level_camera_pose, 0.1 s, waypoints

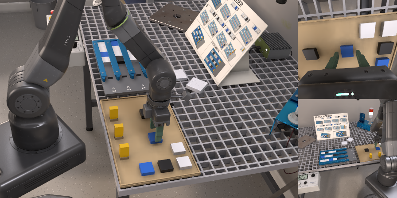R 78 865 890, 0 100 0, 25 0 -97, 52. Camera 1771, 4 63 77, 100 -6 0
R519716472500600500525500403052

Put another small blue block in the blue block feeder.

R520720473500600500525500403052
